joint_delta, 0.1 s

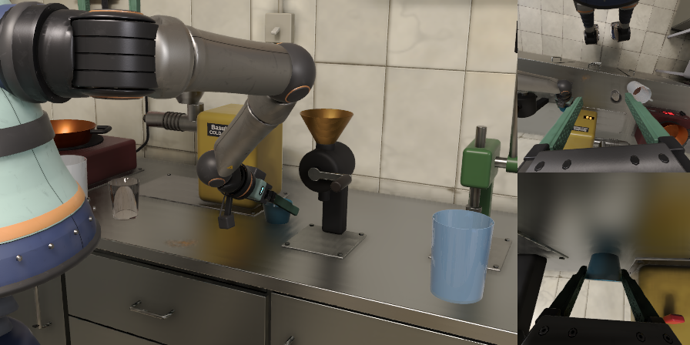R joints 83 35 -129 86 -163 63 -54, 605 -320 30, 75 -39 -54, 46 89 0, 63. L joints 124 -1 -95 68 124 -97 70, 407 -53 373, 0 0 -100, 0 100 0, 80. Torso joints 326. Camera -642 -562 459, 94 22 -27, 23 -97 0

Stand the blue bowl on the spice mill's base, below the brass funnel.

R504503500506501503498495
